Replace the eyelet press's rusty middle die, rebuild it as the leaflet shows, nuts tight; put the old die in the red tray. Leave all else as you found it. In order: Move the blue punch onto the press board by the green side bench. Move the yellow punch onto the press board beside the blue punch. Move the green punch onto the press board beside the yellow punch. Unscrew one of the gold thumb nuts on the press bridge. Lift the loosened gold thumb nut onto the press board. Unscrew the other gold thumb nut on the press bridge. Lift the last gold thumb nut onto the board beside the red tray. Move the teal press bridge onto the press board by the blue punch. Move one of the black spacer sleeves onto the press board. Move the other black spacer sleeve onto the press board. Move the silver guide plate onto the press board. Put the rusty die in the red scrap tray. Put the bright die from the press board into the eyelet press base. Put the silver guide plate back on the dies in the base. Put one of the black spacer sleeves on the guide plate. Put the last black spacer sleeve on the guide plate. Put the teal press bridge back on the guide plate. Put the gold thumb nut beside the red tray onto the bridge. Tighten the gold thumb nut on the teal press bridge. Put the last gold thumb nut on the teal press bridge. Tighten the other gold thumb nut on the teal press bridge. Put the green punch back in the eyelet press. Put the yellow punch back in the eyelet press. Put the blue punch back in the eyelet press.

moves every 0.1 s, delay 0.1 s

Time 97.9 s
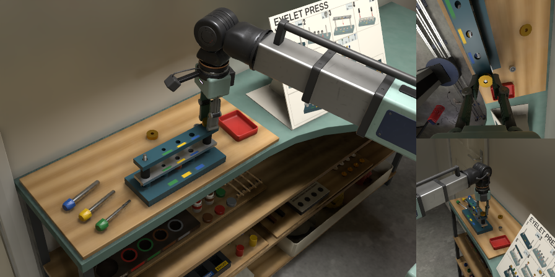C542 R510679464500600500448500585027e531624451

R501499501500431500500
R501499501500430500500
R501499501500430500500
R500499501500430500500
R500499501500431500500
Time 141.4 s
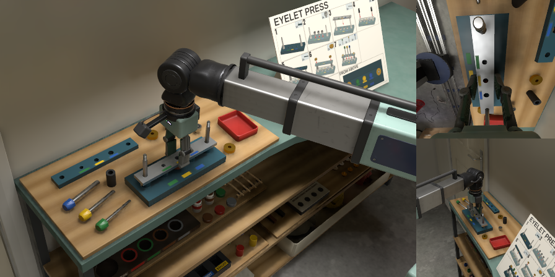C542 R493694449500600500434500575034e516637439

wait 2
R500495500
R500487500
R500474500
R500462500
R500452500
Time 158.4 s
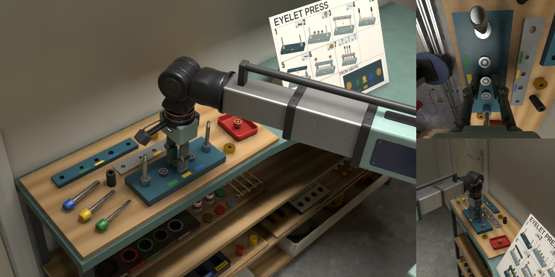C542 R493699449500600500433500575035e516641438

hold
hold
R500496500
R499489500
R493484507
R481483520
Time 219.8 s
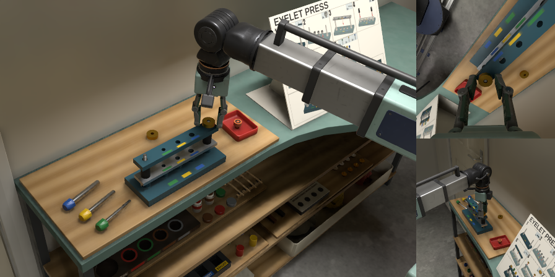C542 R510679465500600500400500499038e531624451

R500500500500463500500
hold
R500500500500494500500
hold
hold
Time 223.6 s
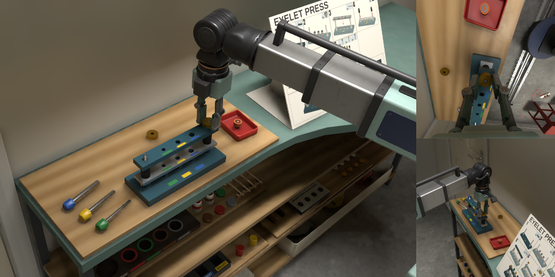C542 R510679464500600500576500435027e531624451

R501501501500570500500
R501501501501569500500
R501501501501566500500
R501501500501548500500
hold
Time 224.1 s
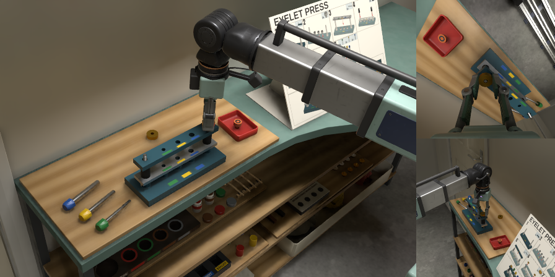C542 R510679464500600500489500401027e531624451

hold
hold
R501501500500501500500
hold
hold
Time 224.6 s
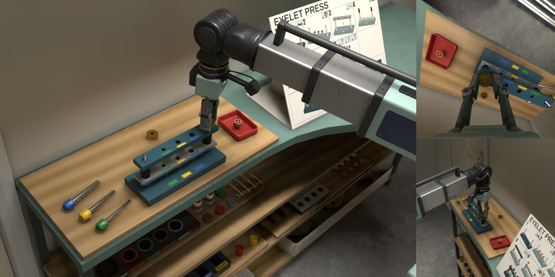C542 R510679464500600500465500406027e531624451

hold
R501501500500500500511
hold
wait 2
R500500500
hold
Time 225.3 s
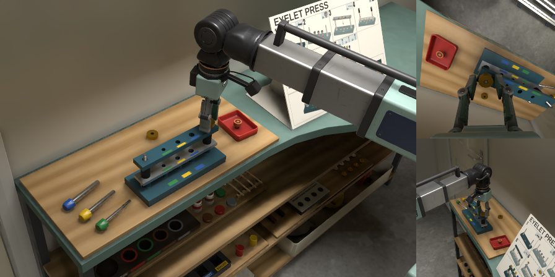C542 R510679465500600500465500406038e531624451

R500500500500488500500
R500500500501467500500
R500500500501448500500
R500500500500436500500
R500500500500432500500
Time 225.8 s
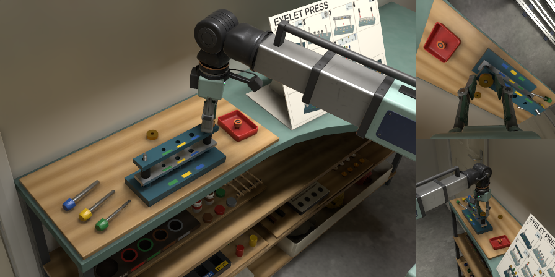C542 R510679465500600501493500400038e531624451

R500500500500431500500
R500500500500431500500
R500500500500431500500
R500500500500430500500
R500500500500430500500
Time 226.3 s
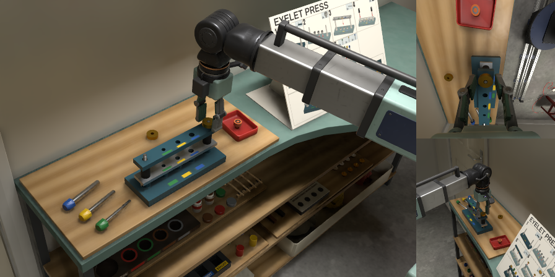C542 R510679465500600500584500445038e531624451

R500500500500430499500
R500500500501431499500
R500500500501431500500
R500500500500431500500
R500500500500430500500
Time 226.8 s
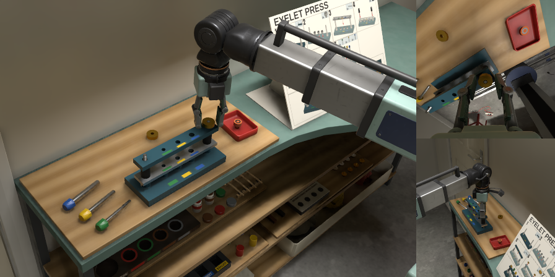C542 R510679465500600501595500530038e531624451

R499500500500430500500
R500500500500430500500
R500500500500431499500
R500500500500431499500
R500500500500430500500
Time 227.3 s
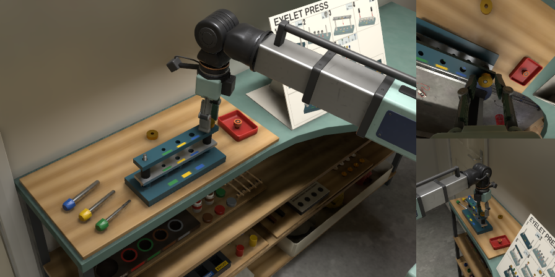C542 R510679465500600500528500596038e531624451

R500500500500430500500
R500500500500430500500
R500500500501431500500
R500500500500431500500
R500500500500431500500
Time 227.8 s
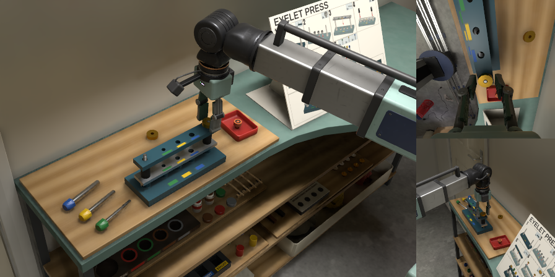C542 R510679465500600500436500577038e531624451

R500500500500430500500
R500500500500430500500
R500500500500430500500
R500500500500442500500
R500500500500463500500
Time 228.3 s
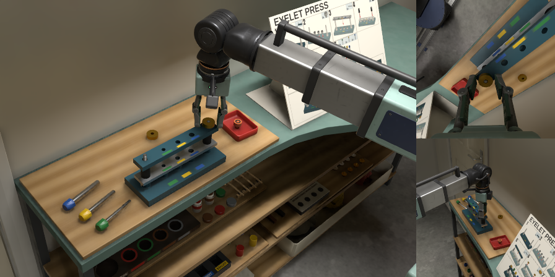C542 R510679465500600500401500489038e531624451

hold
hold
hold
hold
R500500500500500500480
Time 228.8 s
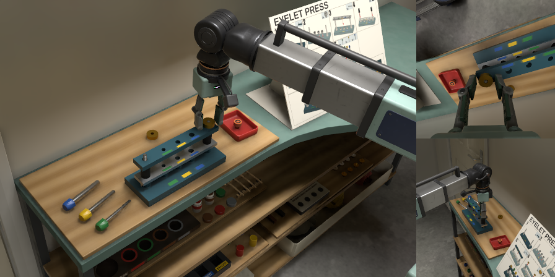C542 R510679465500600500409500458038e531624451

hold
hold
hold
hold
hold
R500500500500504500500
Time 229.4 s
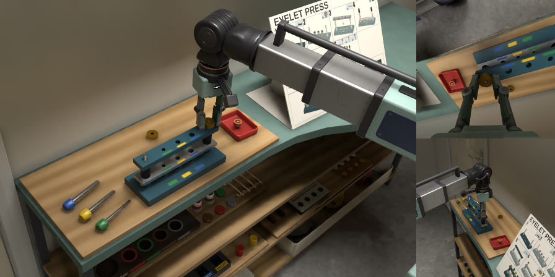C542 R510679464500600500409500458027e531624451

R500500500500522500500
R500500500500544500500
R500500500500560500500
R500500500500567500500
R500500500500569500500
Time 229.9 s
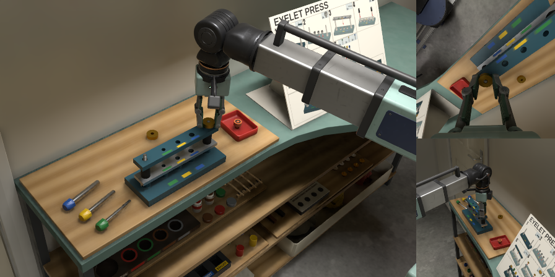C542 R510679464500600500400500504027e531624451

R500500500500570500500
R500500500500571500500
R500500500500571500500
R500500500500571500500
R500500500500571500500
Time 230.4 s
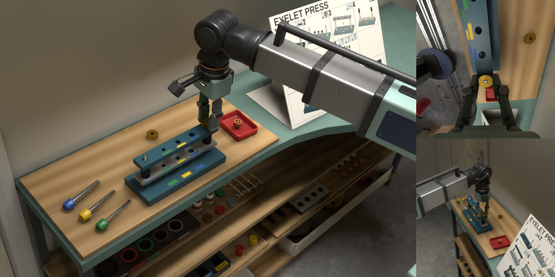C542 R510679464500600500449500586027e531624451

R500500500500571500500
R500500500500571500500
R500500500500571500500
R500500500500571500500
R500500501500571500500
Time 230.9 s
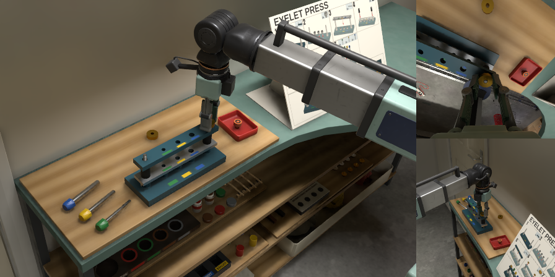C542 R510679464500600500553500585027e531624451

R500500501500571500500
R500500501500571500500
R500500501500571500500
R500500501500571500500
R500500501500571500500
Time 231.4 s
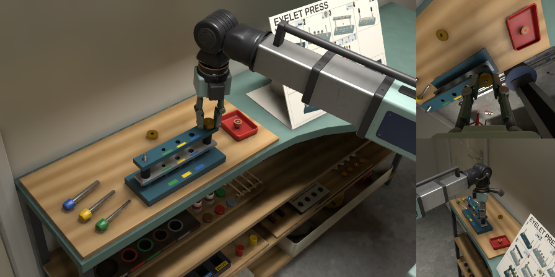C542 R510679464500600500599500511027e531624451

R500500501500571500500
R500500501500571500500
R500500501500571500500
R500500501501568500500
R500500501501550500500
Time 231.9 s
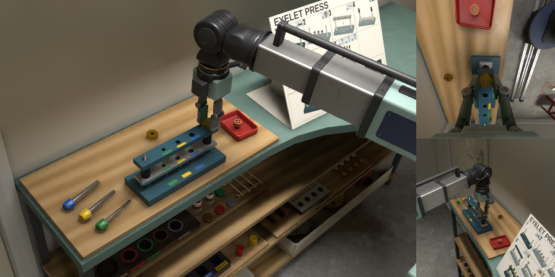C542 R510679464500600500564500423027e531624451

hold
hold
hold
hold
hold
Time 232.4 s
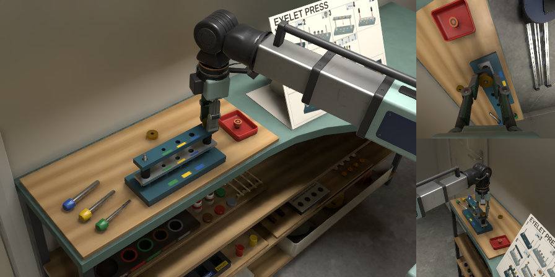C542 R510679464500600500536500407028e531624451

R499500500500502501512
hold
hold
hold
R500496500
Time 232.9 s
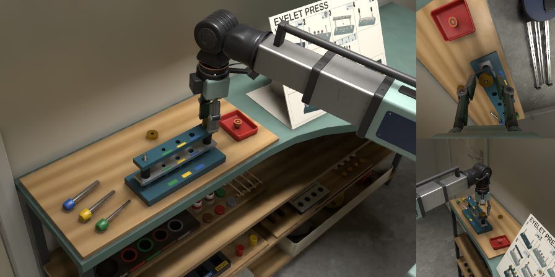C542 R510679465500600500534501406041e531624451

R500488500
R493482503500498500500
R479481509500496500500
R463489516500493499500
R449503521499491499500
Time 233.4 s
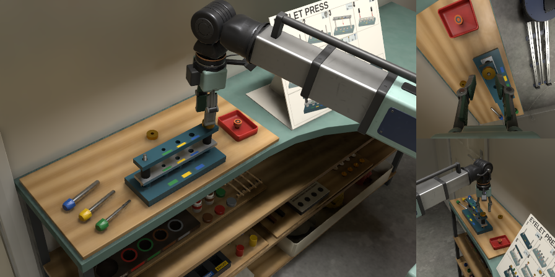C542 R507674466499600501536501407041e529620452

R443517524499490500500
R441528524500490500500
R446536522500490500500
R452542520500490500500
R464543515500491500500
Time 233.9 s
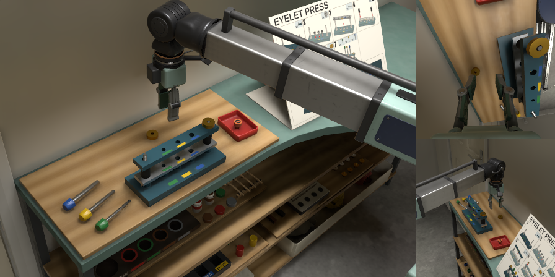C542 R483685477501600500550499414041e504629464

R476537510500493501500
R488526505
R495515502500498501500
hold
hold
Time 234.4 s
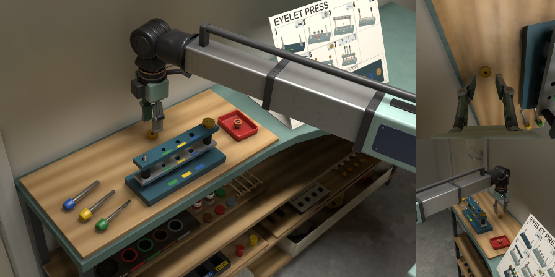C542 R477695480500600500556500417041e498637467

hold
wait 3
R500508500
R501516501
R501523501
R501524500
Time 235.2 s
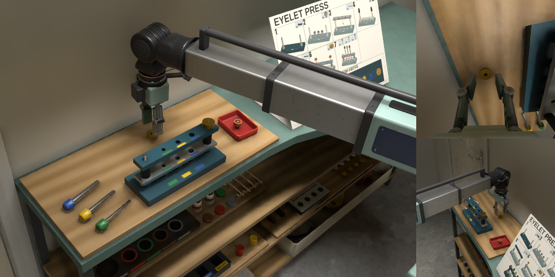C542 R477698480500600500556500417041e498640467

R500517500
R500509500
hold
hold
hold
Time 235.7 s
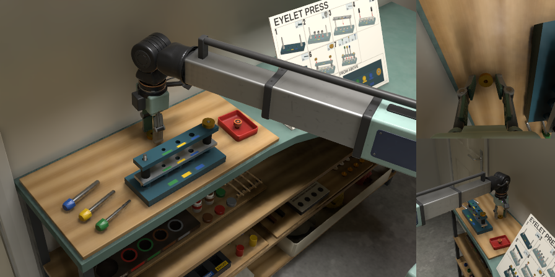C542 R477704480500600500556500417041e498645467

R500500500500500500478
hold
hold
hold
R500499500
R500492500500499500500
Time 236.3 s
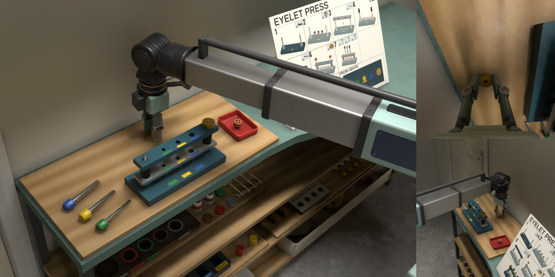C542 R477704480500600500556500417027e498645467

R500483499500497500500
R500470494501491500500
R500460488501484499500
R500455479500479499500
R501456470500476499500
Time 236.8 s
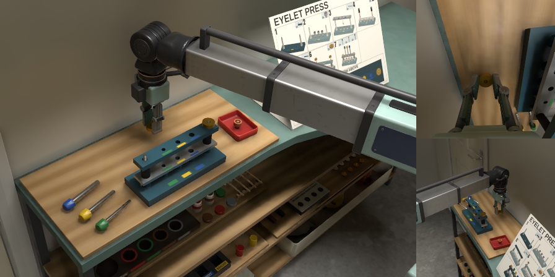C542 R477694478500600500565500424027e498638465

R501459462500475500500
R501464456500475500500
R502469452500475500500
R501473449500475500500
R502477447500475500500
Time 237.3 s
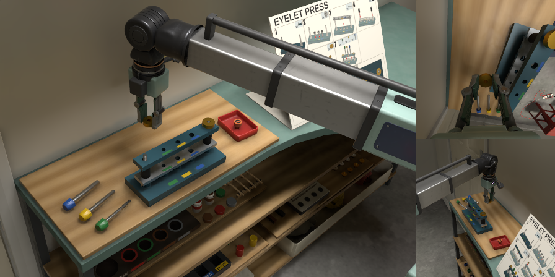C542 R477677459500600501589500454027e499622448

R502481446500475500500
R502486446500475499500
R502492448500476499500
R501500459500481500500
R501505471499482500500
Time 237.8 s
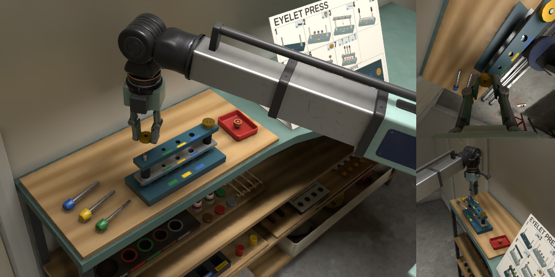C542 R477672440501600501599500484027e500618432

R500506484499469500500
R500504493499451499500
R500501498500436499500
R500500500500429499500
R500500500500427500500
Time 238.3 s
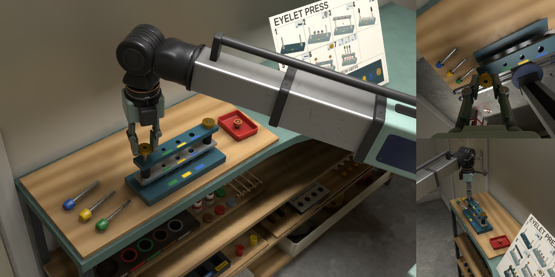C542 R477673434501600501591499542027e500619426

R500500500499427500500
R500500500500426499500
R500500500500426499500
R500500500500426499500
R500500500500426499500
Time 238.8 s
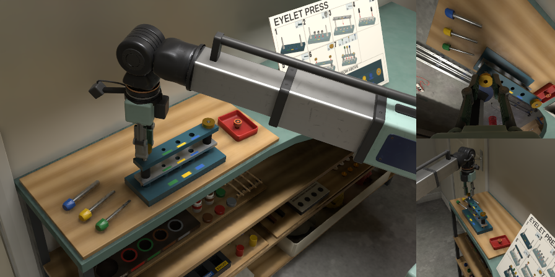C542 R476674434500600501510499599027e500619426

R500500500500426499500
R500500500500426499500
R500500500500426500500
R500500500500430500500
R500500500500449500500
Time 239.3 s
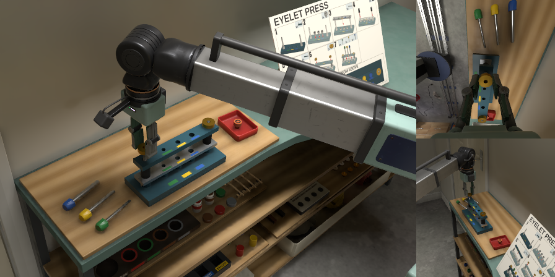C542 R476674434500600501419500559027e500619426

hold
R500500500500488500500
hold
hold
hold
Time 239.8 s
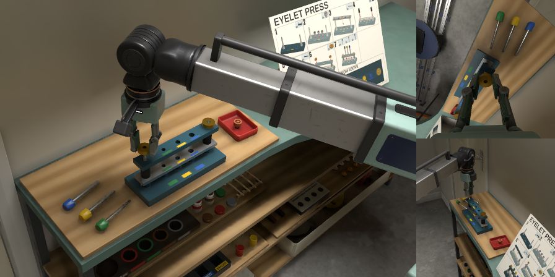C542 R476674434500600501404500528027e500619426

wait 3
R500502500
R500504500499500500500
R500507500
R500508500
R501509500
R501509500500504500500
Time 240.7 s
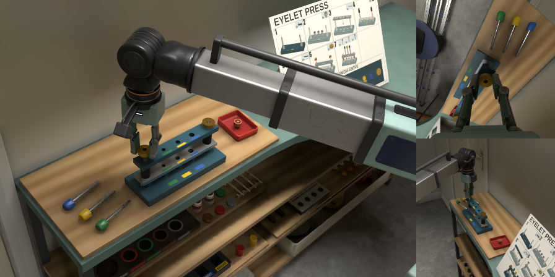C542 R476676434500600500404500528027e500621426

R500507500500523500500
R500504500500545500500
R500501500500561500500
R500501500500569500500
R500501500500572500500
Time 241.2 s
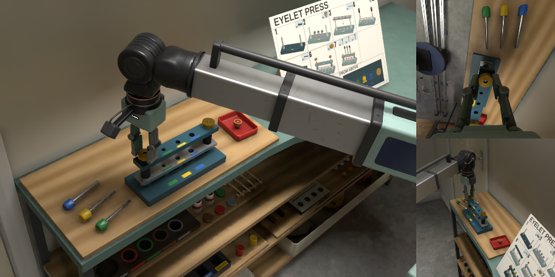C542 R476678434500600500422500562027e500623426

R500501500500573500500
R501501500500573500500
R501501500500573500500
R501501499500573500500
R501501499500573500500
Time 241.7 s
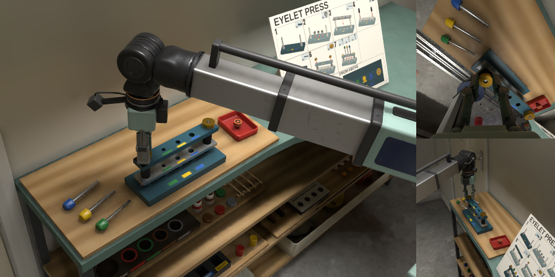C542 R476678434500600500512500599027e500623426

R501501499500573500500
R501501499500573500500
R501501499500573500500
R501501499501573500500
R500501499501574500500
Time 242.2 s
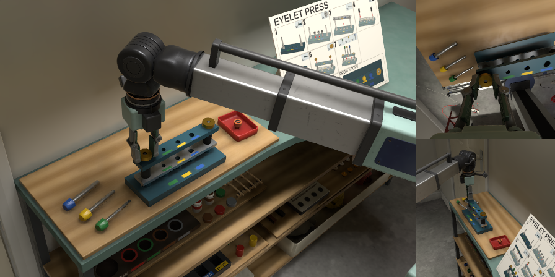C542 R477678435500600500595500532027e500623426

R500501499501574500500
R500501499500573501500
R500501499500573501500
R500501499500573501500
R500501499500573501500
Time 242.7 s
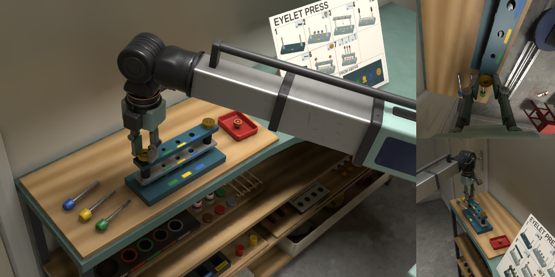C542 R477678435501600500582500443027e500623426

R499501499501573501500
R499501499501569500500
R499501499501550500500
R499501499500528500500
hold
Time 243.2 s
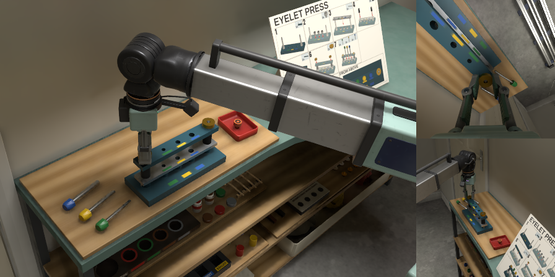C542 R477678434501600500500500400027e500623426

hold
hold
hold
R499501499500500500511
hold
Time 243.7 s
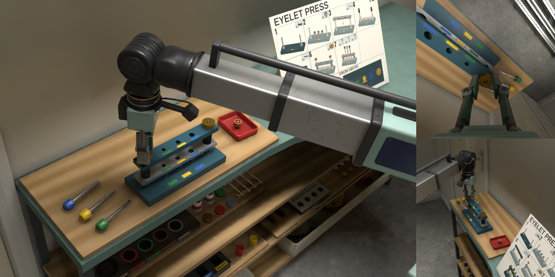C542 R477678434501600500490500401027e500623426

hold
hold
R500500501500488500500
R500500500500467500500
R500500500500448500500
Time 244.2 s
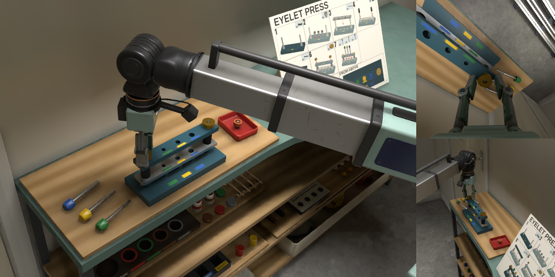C542 R477678434501600500492500400038e500623426

R500499500500437500500
R500499500500433500500
R500500500500431500500
R500500500500431500500
R500500500500430500500
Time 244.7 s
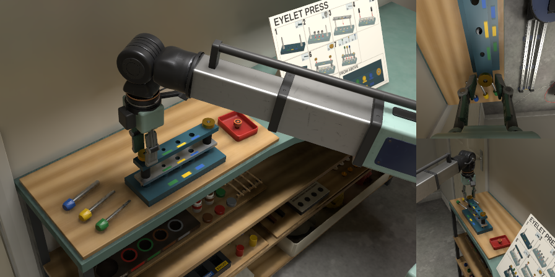C542 R477678434500600501568500427038e500623426

R500500500500430500500
R500500500500430500500
R500500500500431499500
R500500500500431499500
R500500500500431499500
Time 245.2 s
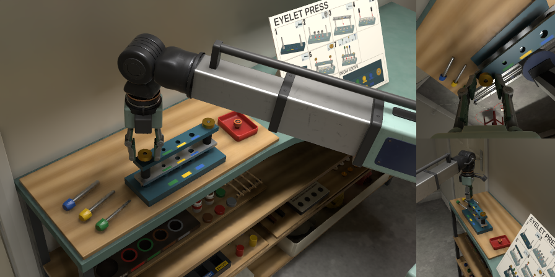C542 R477678434500600501599500516038e500623426

R500500500499430499500
R500500500499430500500
R500500500500430500500
R500500500500431500500
R500499500500431500500
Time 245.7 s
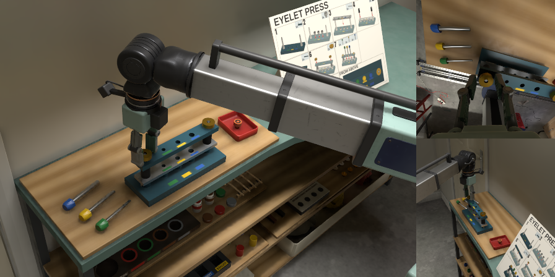C542 R477678434500600500541500591038e500623426

R500499500500431499500
R500500500500430499500
R500500500500430500500
R500500500500430500500
R500500500500430500500
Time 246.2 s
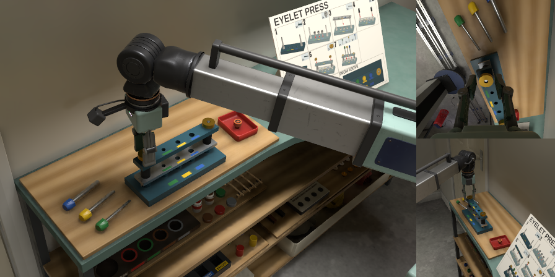C542 R477678434500600500447500585038e500623426

R500500500500431500500
R500500500500431500500
R500500500500431499500
R500500500500430499500
R500500500500430499500
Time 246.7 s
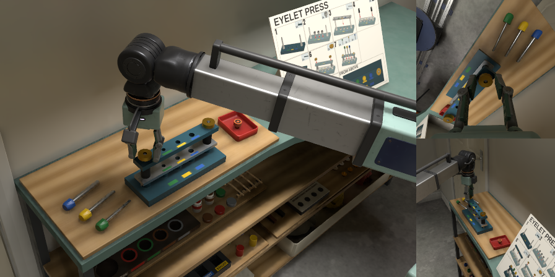C542 R477678434500600501400500494038e500623426

R500500500500442500500
R500500500500463500500
hold
hold
hold
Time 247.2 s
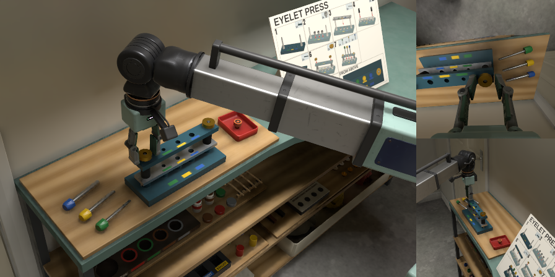C542 R477678434500600501421501438038e500623426

hold
R500500500500500500480
hold
hold
hold
